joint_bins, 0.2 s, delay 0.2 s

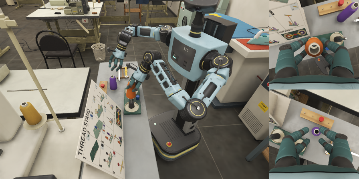R joints 74 63 -65 126 68 -89 146, 482 -221 191, 44 2 -90, 4 -100 0, 25, tips 18 -21 131, 19 21 131, -19 21 131, -19 -20 131. L joints 64 27 -56 120 58 -99 131, 454 17 198, 38 -27 -89, -58 -82 0, 29, tips 19 22 130, 19 -23 130, -19 -23 130, -19 24 130. Torso joints 621. Base. Camera 725 631 754, -32 -68 -66, -91 42 1

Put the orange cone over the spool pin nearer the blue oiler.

128 128 128 128 128 128 128 57 128 128 128 128 128 128 128 128 128 128 128 128 116 133 120 128 115 140 125 32 128 128 128 128 128 128 128 128 128 128 128 128 128 128 128 128
